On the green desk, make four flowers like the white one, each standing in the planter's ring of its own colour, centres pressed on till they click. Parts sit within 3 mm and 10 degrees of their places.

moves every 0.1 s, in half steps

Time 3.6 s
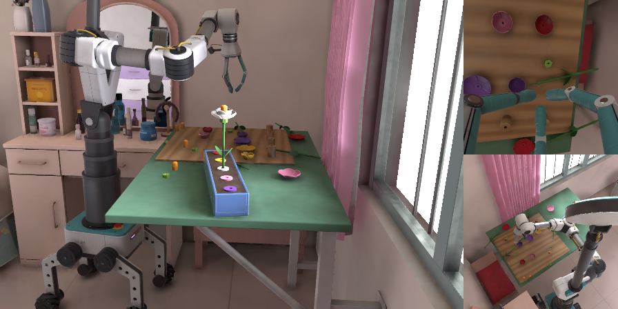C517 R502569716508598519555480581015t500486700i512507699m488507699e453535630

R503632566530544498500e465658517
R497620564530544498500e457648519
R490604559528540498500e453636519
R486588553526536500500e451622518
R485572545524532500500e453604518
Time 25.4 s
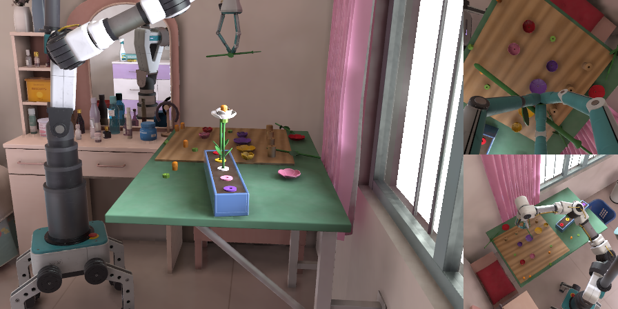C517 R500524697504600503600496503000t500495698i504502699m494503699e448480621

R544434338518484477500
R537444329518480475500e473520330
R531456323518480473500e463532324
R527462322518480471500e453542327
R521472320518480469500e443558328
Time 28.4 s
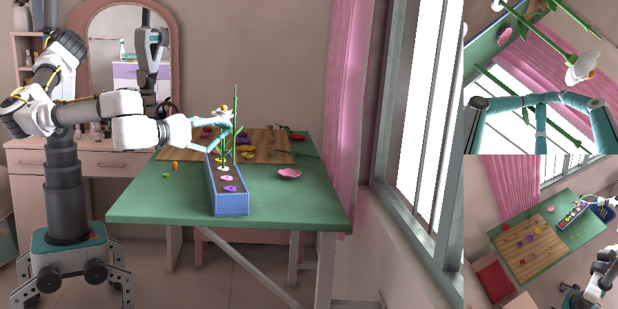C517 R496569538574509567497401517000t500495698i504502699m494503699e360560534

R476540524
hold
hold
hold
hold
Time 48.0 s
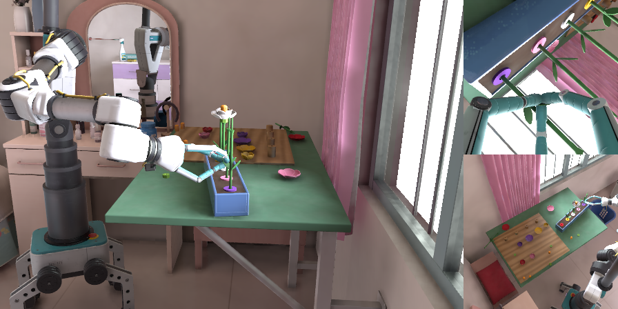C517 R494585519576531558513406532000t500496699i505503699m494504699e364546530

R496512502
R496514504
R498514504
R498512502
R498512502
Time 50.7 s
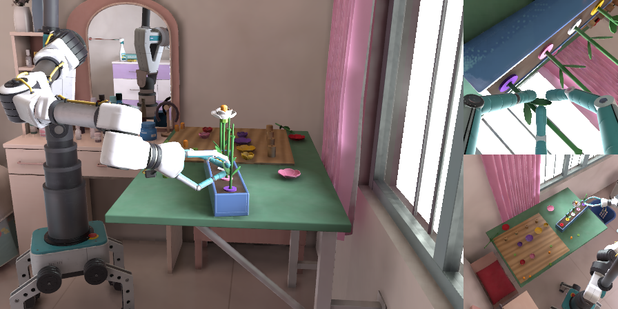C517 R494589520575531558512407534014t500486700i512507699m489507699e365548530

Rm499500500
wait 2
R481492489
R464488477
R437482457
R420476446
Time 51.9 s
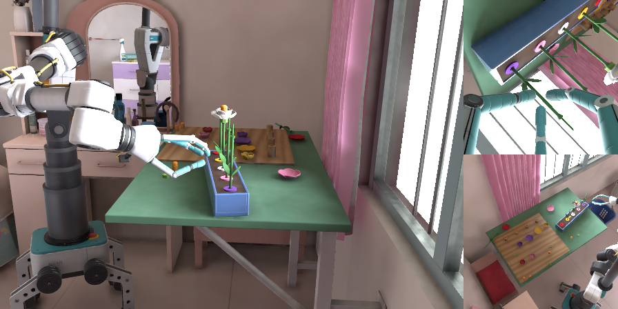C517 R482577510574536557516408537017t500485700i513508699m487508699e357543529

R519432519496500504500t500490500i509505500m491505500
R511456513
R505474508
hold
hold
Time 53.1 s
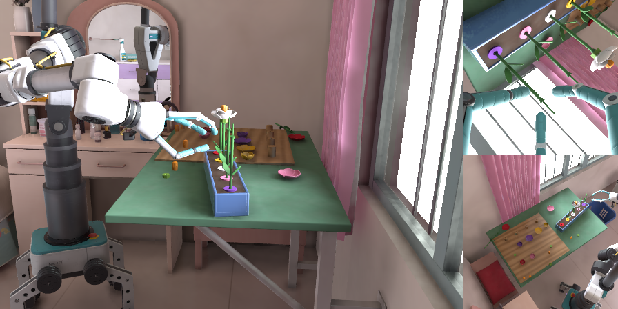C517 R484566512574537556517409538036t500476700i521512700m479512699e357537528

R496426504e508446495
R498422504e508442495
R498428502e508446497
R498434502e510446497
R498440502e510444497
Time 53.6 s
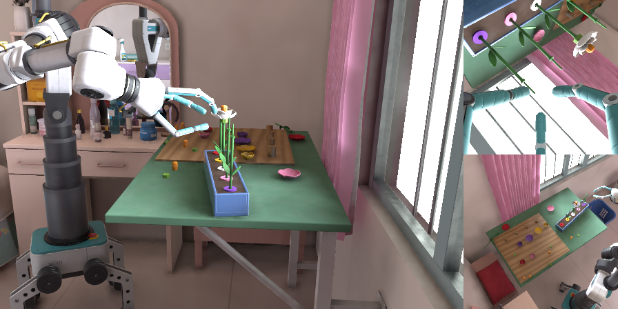C517 R484552512574537556517409538036t500476700i521512700m479512699e356526527

R498440502e510442497
R498440502e510442497
R498442504e512446497
R498444504e512446497
R498446504e512448499
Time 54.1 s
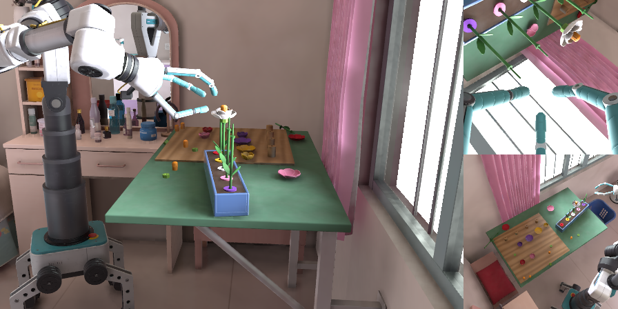C517 R484542512574537556517409538036t500476700i521512700m479512699e355516527

R500444504e514444499
R500440504e514440499
R500442504e514438499
R498450504e514440499
R498464504e516456499
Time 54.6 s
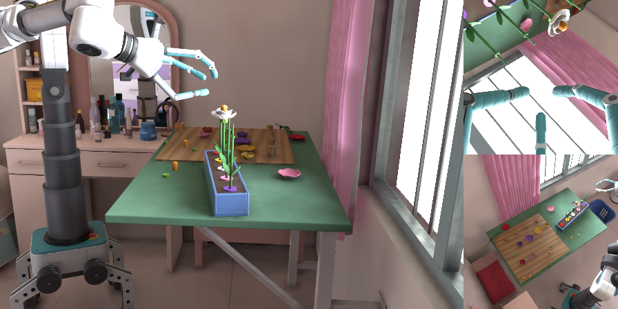C517 R484532512574537556517409538036t500476700i521512700m479512699e355505526

hold
hold
hold
hold
R493504509494500506500
R485516519489500513500
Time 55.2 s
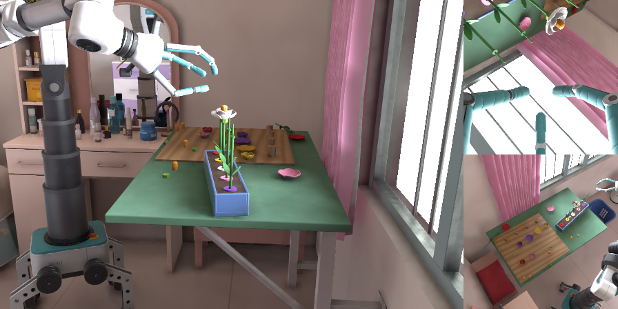C517 R484530512574537556517409538036t500476700i521512700m479512699e355502526

R473536546482500525500
R461552575473502538500
R451566602467502547500
R445576620462502551500
R443582631460502553500e471422494
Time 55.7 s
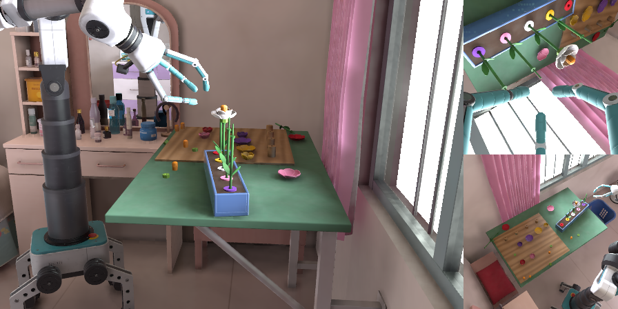C517 R478541522564559549535421550036t500476700i521512700m479512699e345494526

R444588637460500553500e497424492
R446592636462500553500e526432494
R446594636464500551500e546442495
R446600634464502549500
R446604632465502547500
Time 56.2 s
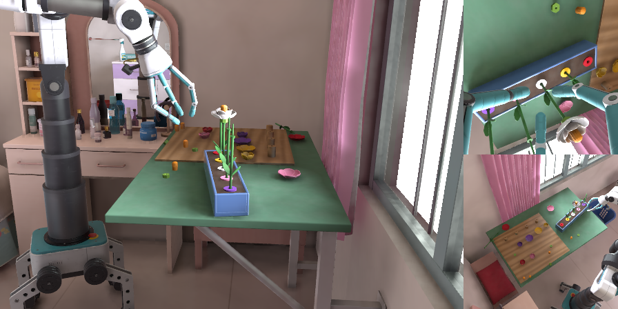C517 R464562548535590527559456568036t500476700i521512700m479512699e348480525

R447608630465502545500
R449612628469502540500e627500507
R449620622471502538500
R450622614474502532500
R455616596480500526500
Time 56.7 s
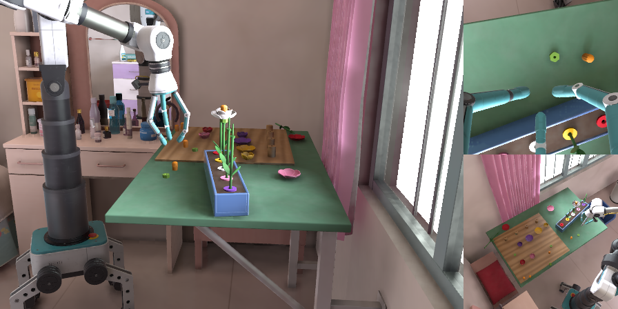C517 R454583569511599509567486573036t500476700i521512700m479512699e371479526

R460606577485500519500
R470586556
R477564538494500506500
R486538521
R491518511
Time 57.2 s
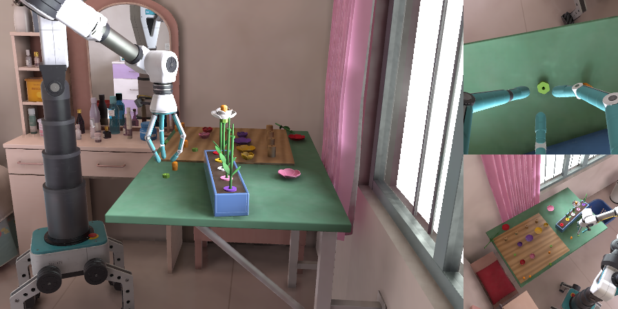C517 R447602581500600500568500573036t500476700i521512700m479512699e387483530

hold
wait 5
R498498500
hold
hold
R498504500500514500500
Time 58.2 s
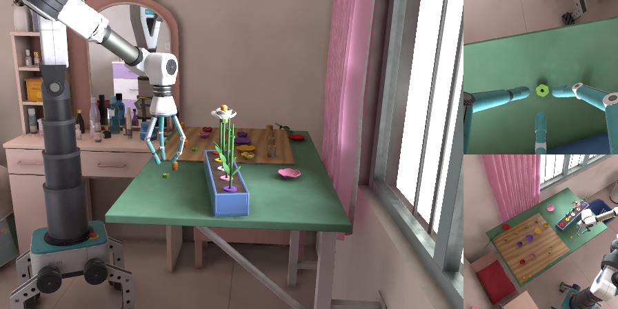C517 R447603581500600500568500573036t500476700i521512700m479512699e387483530

R498510502500528500500
R500520502500542500500
R500528504500550500500
R500538504502548498500
R500546504502542498500t500501500i498499500m502499500
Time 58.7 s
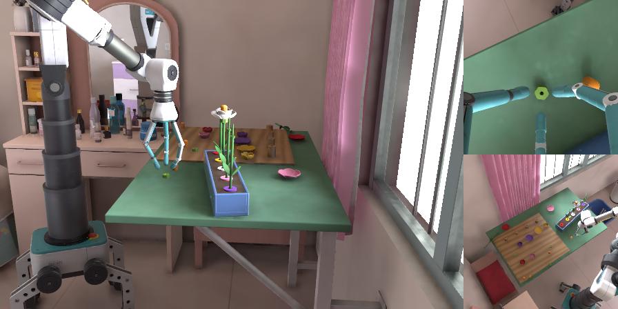C517 R447607582500600500584500554036t500476700i521512700m479512699e390484531

R498548502t500505499i495497499m505497499
R498544502500514500500t500503500i498499500m501499500
R498530502t500505500i496498500m504498500
Rt500504500i497498500
Rt500505500i496498500m504498500
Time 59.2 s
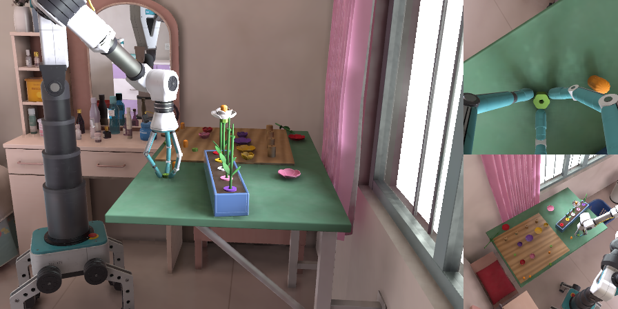C517 R448615582500600500590500544023t500483699i516509699m484509699e393487532

Rt500505500i496498500m504498500
Rt500505500i496498500m504498500
Rt500505500i496498500m504498500
Rt500503499i496497499m504498499
Rt500507497i491494496m509495496
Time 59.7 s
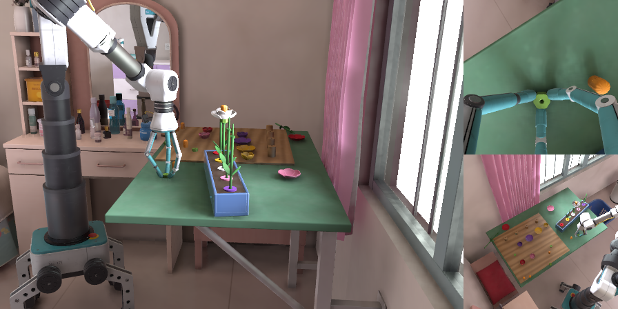C517 R448615582500600500590500544018t500486700i514508700m486509700e393487532

Rt500510496i486491494m514491494
Rt500510496i486492494m513492495
hold
hold
R498478500
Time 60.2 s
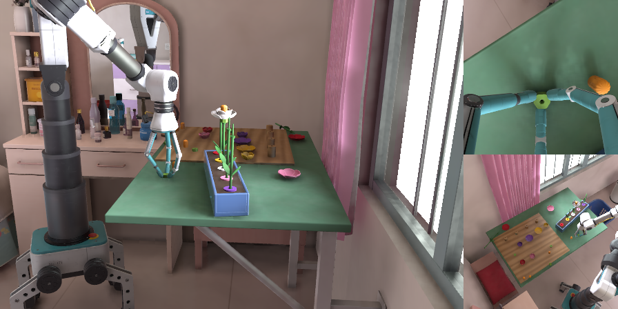C517 R448615582500600500590500544016t500487699i513508699m487508699e393487532

R498456500
R504418494
R507388485
R518364469e434472475
R529352454e432478475
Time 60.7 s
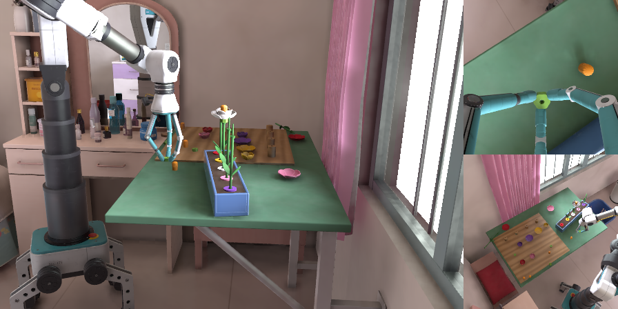C517 R450598579500600500590499544016t500487699i513508699m487507699e386483530

R542352439e441486482
R551358428e455492487
R562366415
R569376407
R577384400m513494495
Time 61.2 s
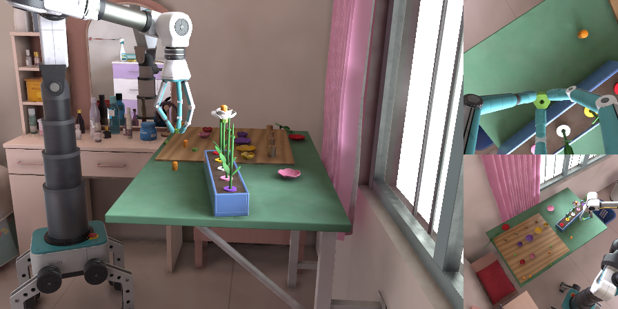C517 R461572563500600501590499544016t500487699i513508699m487507699e378481527

R583394396
R590404391498498500500
R594414387
R598424382
R599434380
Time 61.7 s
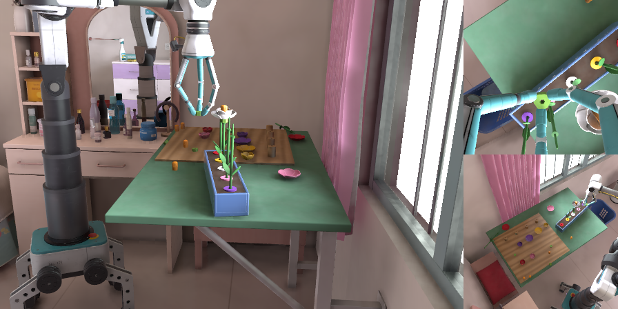C517 R479556542500600501589500545016t500487699i513508699m487508699e385481529

R601448378
R599464380
R590484391498498498500
R579504408
R557518434e586506552
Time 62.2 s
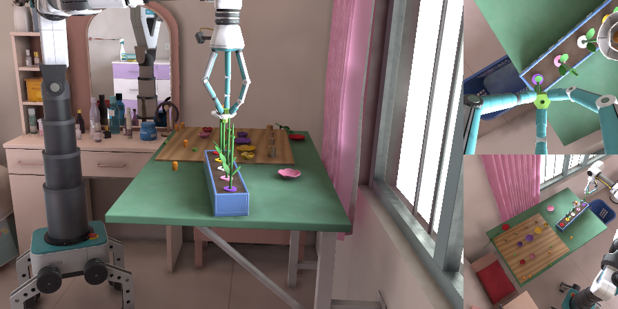C517 R497551520500600502589500546016t500487699i513508699m487508699e404482538

R537526457e563504541
R518520479
hold
hold
hold
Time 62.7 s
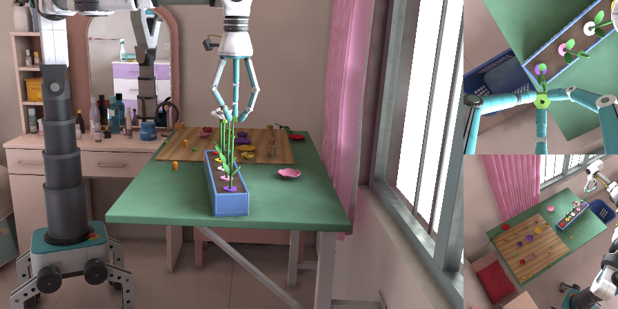C517 R501555516500600500589500546016t500487699i513508699m487508699e411482542

hold
Rt500508498i485492494
hold
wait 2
R494496504
hold
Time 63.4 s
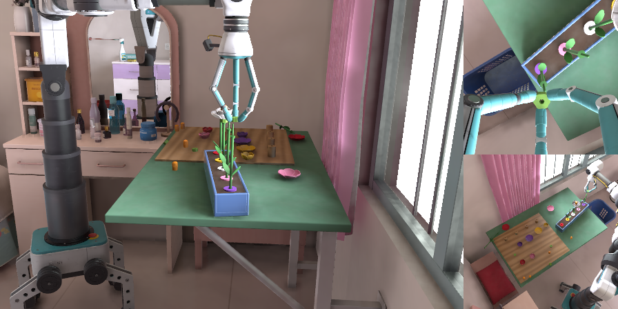C517 R501555516500600500589500546016t500487699i513508699m487508699e411482542

hold
hold
hold
R492498507
R491498509
R489500513
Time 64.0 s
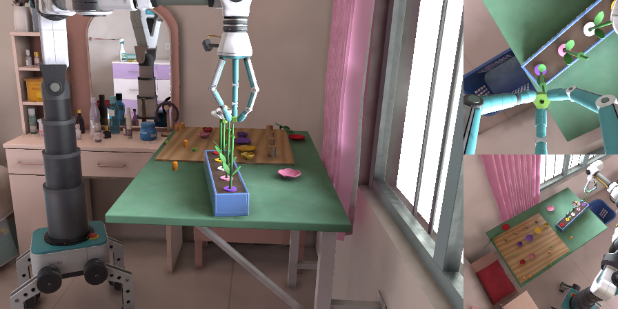C517 R501555517500600500589500546016t500487699i513508699m487508699e410482542

R489502513
R491506511
R493508509
R494510504
R494510504
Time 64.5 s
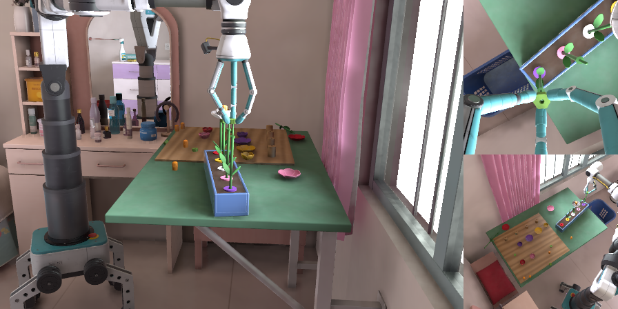C517 R500557518500600500589500546016t500487699i513508699m487508699e409483541

R494512502
R496512502
R496512502
R496510502
R496510502
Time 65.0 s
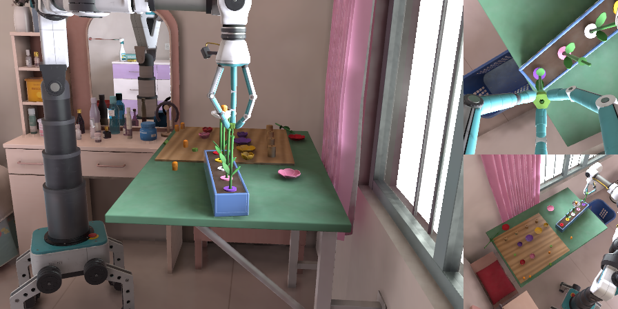C517 R500559518500600500589500546016t500487699i513508699m487508699e409483541

R496510502
R496512502
R496512504
R496512504
R496510502
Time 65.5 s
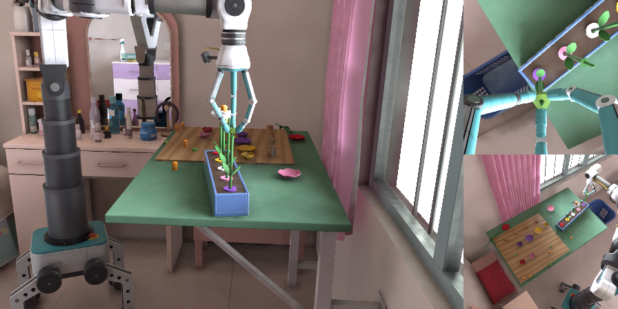C517 R500562518500600500589500546016t500487699i513508699m487508699e409484541

R496512502
R496512502
R496512502
R494510502
Rt501509497i484492494m512494496
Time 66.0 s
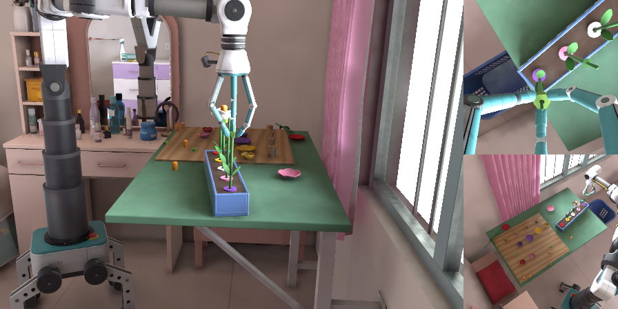C517 R500565518500600500589500546016t500487699i513508699m487508699e409484541

R496496502
hold
hold
hold
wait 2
R496496502500498500500t501506498i489494496m509495497
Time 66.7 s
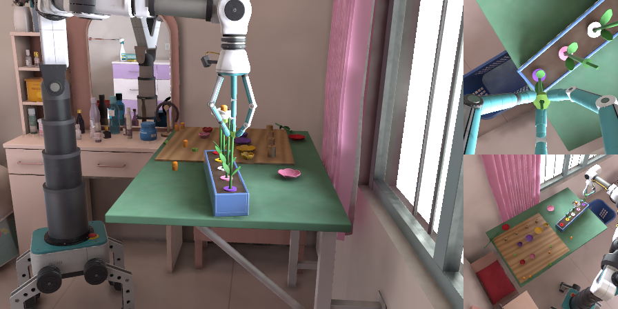C517 R500565518500600500589500546016t500487699i513508699m487508699e409484541

R494496502500496500500t500502499i496498499m503498499
Rt500499500i501500500m499500500
Rt500499500i501501500m499501500
Rt500498500i501501500m499501500
Rt500498500i502501500m498501500
Rt500497500m498501500
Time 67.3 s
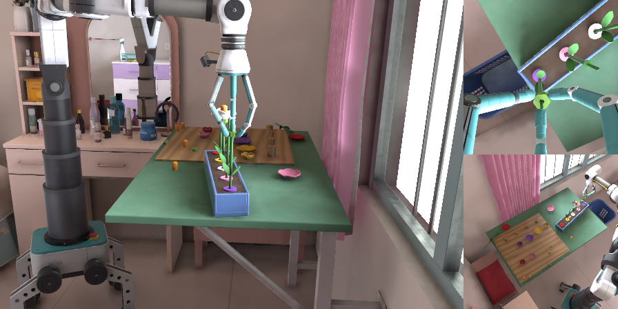C517 R500565518500600500588500547022t500484699i516510699m484509699e409484541

Rt500497500
R496496502t500497500
R496492502
R496476502i501500500
R496454504
R493422511
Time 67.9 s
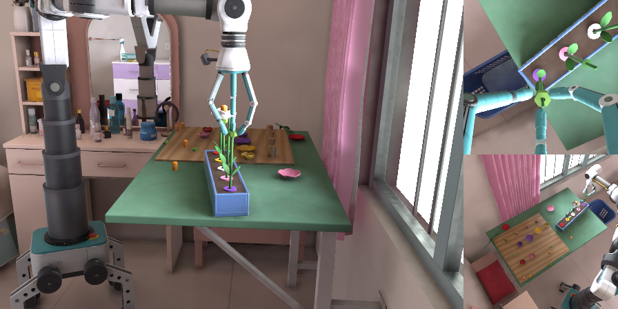C517 R500562518500600500588500547026t500481699i517510699m483510699e409484541

R490398523
R480388556500496500500
R471390590500494500500
R461414625500492500500
R453440648500490500500t500496500i503502500m497502500
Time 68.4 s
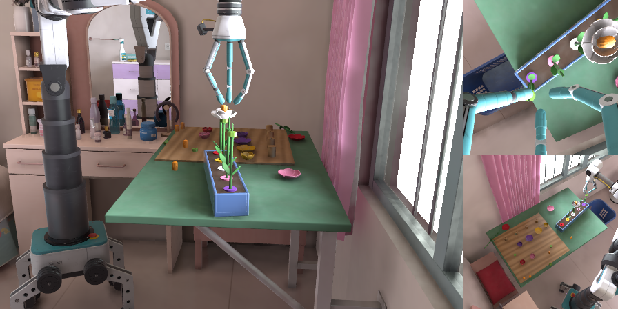C517 R497544529501600500587499549026t500481699i517510700m483510699e404481538

R450470662500490500500t500495500i504502500m496502500
R448494668500488502500m496502500
R448512670500488502500
R448526670502488502500
R450536668502488502500
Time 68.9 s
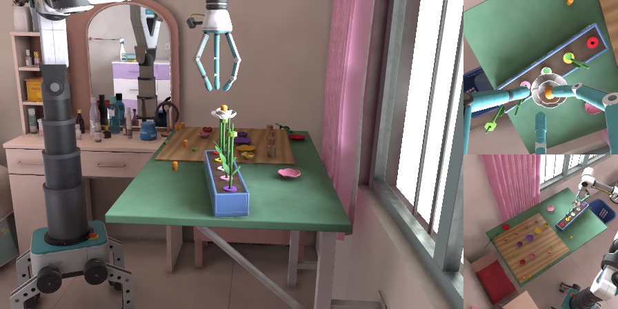C517 R488542560501600499583500556036t500476699i521512700m479512699e399481535

R450544666502488502500
R450552664502488502500
R452556664502488500500
R454562660502488500500e542510523
R454566660502488500500e553512532
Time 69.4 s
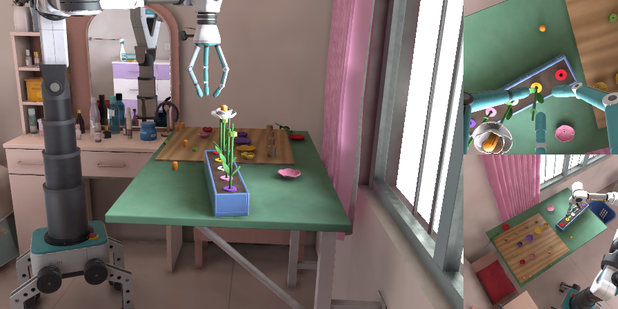C517 R480552591501600499578500562036t500476699i521512700m479512699e405483538

R455572656502488502500e557512538
R455578654502488502500
R457582650502490500500
R457588648502490500500
R458594643502490500500
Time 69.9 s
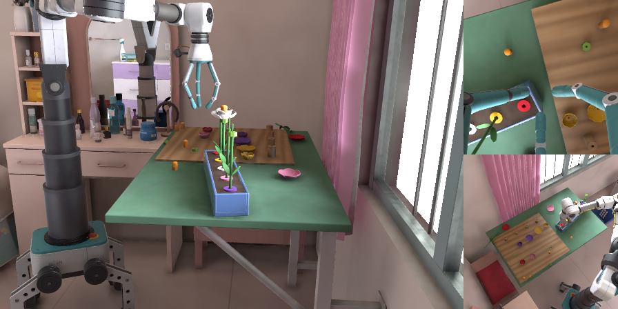C517 R472567621500600499574500568036t500476699i521512700m479512699e418487548

R462600641502490500500e570544573
R464608633502490500500
R469614623502492498500
R473612602502492498500
R482604580
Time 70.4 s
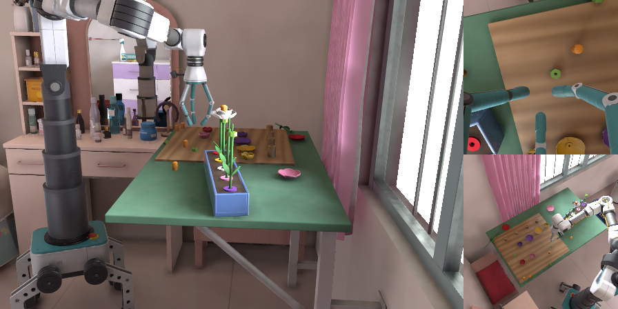C517 R467588645500600500569500572036t500476699i521512700m479512699e431497563

R488586553
R492566531
R495540514
hold
R496506502500500500500
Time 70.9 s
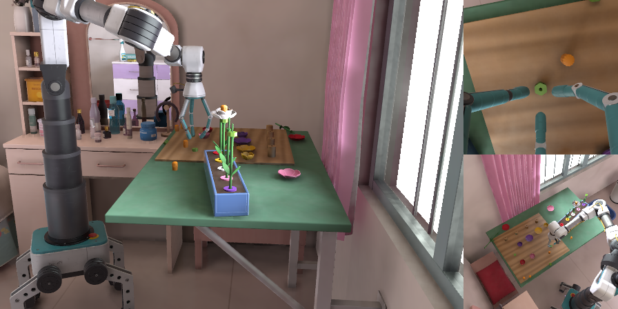C517 R465601652500600500568500573036t500476699i521512700m479512699e434504570

R498500502
hold
hold
R498500500500510500500
R498504500500522500500
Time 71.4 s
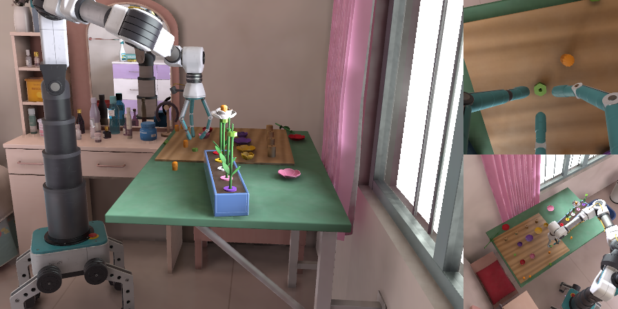C517 R465602652500600500569500572036t500476699i521512700m479512699e434504570

R496510500500534500500e498504498
R496516500500544500500e498506500
R496522500500548500500
R498528500500548500500
R498536500500540500500
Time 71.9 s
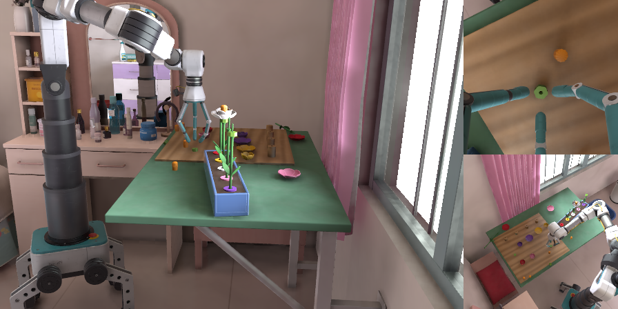C517 R465605652500600500586500552036t500476699i521512700m479512699e434506570

R498540502500530498500t500502500i498499500m502499500
R496540502i495498499m504498499
R496534502t500506498i490495497m509495497
R496524500t500500501i499499500m501500500
Rt500499501i503502501m497501501
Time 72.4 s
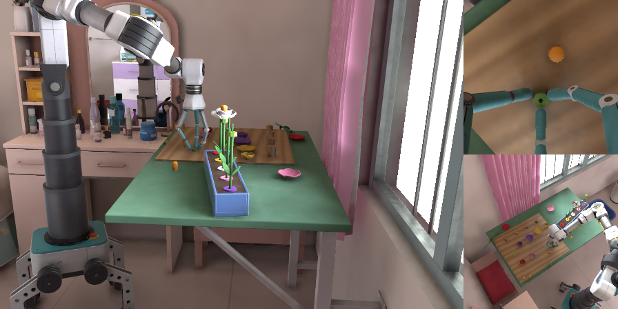C517 R465612652500600500592500540023t500480698i514508698m485509697e433509572

R498504500
Rt500502500i498499501m501499501
Rt500505500m503498500
Rt500505500i496497500m504498500
Rt500505500i495497500m504498500
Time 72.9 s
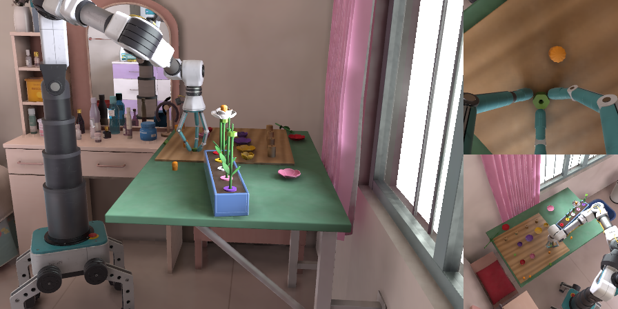C517 R465613652501600500592500540025t500481699i515509700m483509699e433510572

Rt500505500i495497500m504498500
Rt500505500i495497500m504498500
Rt500501500i497498499m502499500
Rt500505498i492495497m507496498
Rt500509496i487493494m513493495
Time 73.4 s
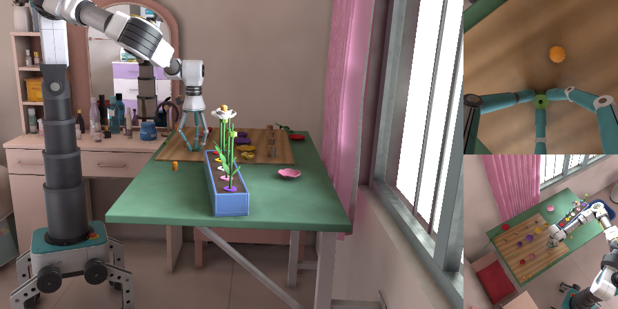C517 R465613652501600500592500540018t500485700i512507700m485508700e433510572

Rt500511496i485492494m515492494
hold
hold
Rt500509497m514491494
Ri486493494
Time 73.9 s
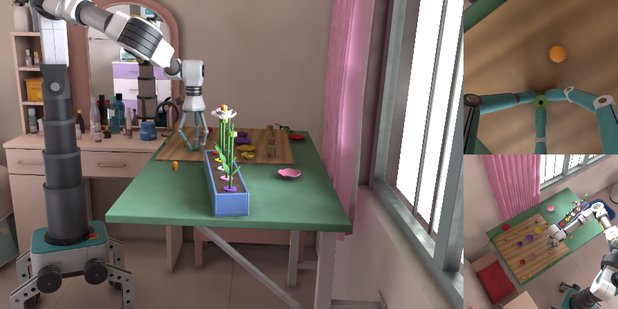C517 R465613652501600500592500540015t500486699i512506699m486508699e433510572

R500498500
hold
hold
hold
Ri486494495m514492494
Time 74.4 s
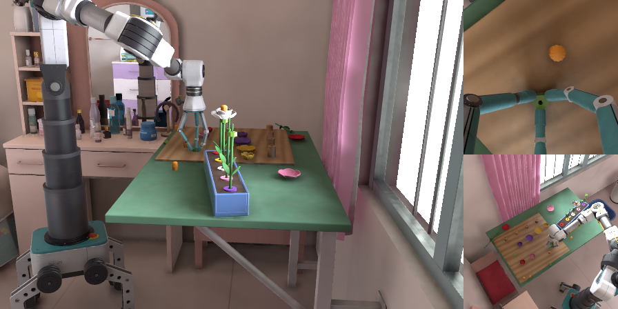C517 R465613652501600500592500540015t500486699i511506699m486507699e433510572

hold
hold
R498478500
R498454500
R505414492500498500500
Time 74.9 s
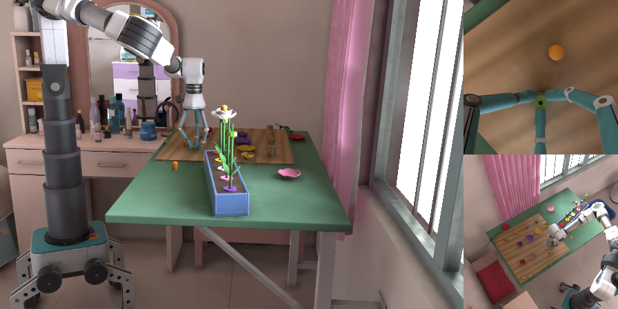C517 R466610652501600500592499540015t500486699i511507699m486507699e433509571

R511382481500494500500e495440464
R519362456500486500500
R525356430500480500500
R529360404500472502500
R534368387500468502500
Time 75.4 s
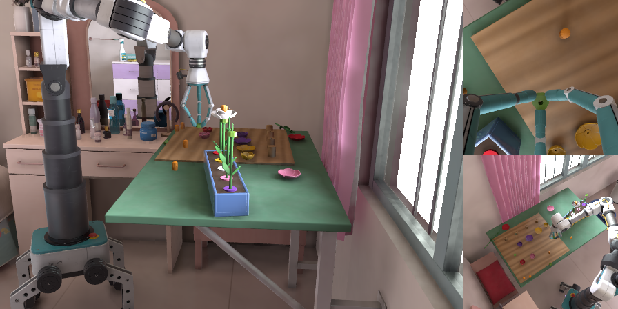C517 R470585641501600501587499550015t500486699i511507699m486507699e430497561

R535378375498466502500
R536388367498464500500
R536396361498462500500
R537402355500462500500i486495495m515493494
R537410351500460500500
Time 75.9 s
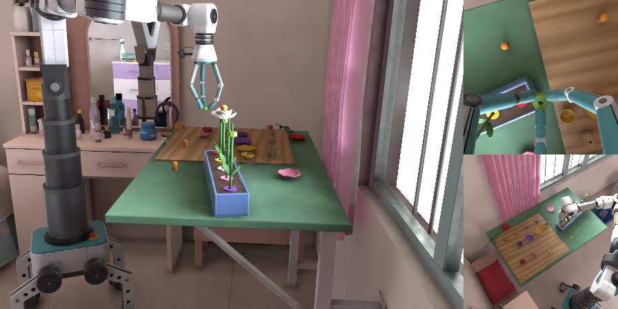C517 R478564615501600501572499569015t500487699i511507699m486508699e417487547

R539416347498460500500
R541422345498458498500
R541428343498458498500
R540434339498458500500
R540442337498458500500
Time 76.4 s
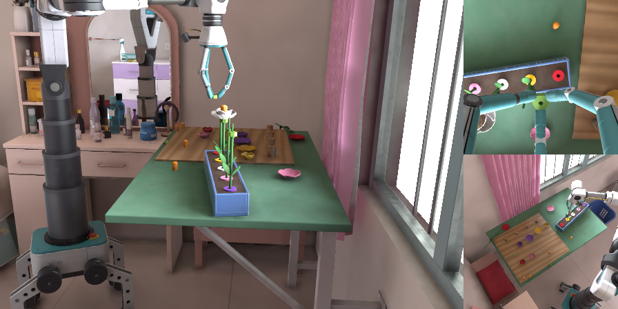C517 R486551584501600501551499586016t500487699i511507699m486508699e406483539

R540452335498458500500
R542462332498456498500
R542478332498456498500
R542494336498458498500
R536520359498464498500
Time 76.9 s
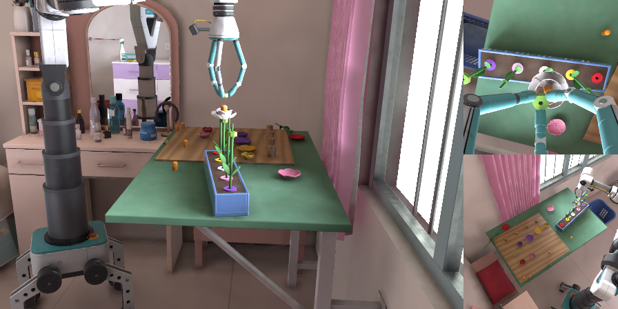C517 R494546552501600501525499597016t500487699i511507699m486508699e402482537

R530542386498472498500
R520552424498480498500
R511548455
R505532480
hold
